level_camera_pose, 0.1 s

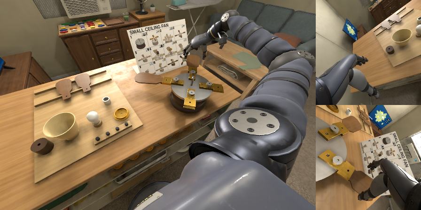R 213 365 664, 6 97 23, -98 1 21, 88, tips 15 -5 124, 23 98 126, 6 98 126, -10 40 66, -21 39 60. L -465 281 -36, 0 100 0, 64 0 -77, 96, tips 15 12 123, 21 -106 124, 4 -106 125, -13 -107 122, -28 -104 102. Base. Head -40 50. Camera 530, 0 77 64, 100 0 0
R553591416506597523402501521088t500500500i500500500m500500500r500500500l500500500 L384570241500600500564500423096t500500500i500500500m500500500r500500500l500500500 B500500500 E500500

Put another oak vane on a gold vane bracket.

R553591416506597523402501521087m500501500l499500500 B500500503
